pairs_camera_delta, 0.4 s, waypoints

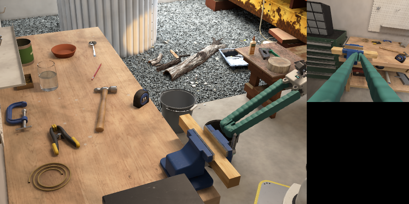R 259 87 1235, -84 54 -5, -37 -52 77, 0. Camera 1749, 2 -83 -55

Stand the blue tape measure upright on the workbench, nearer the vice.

position x=-28 y=-42 z=+30 rotation rx=+0.5 ry=+2.2 rz=+0.6 grip=+39
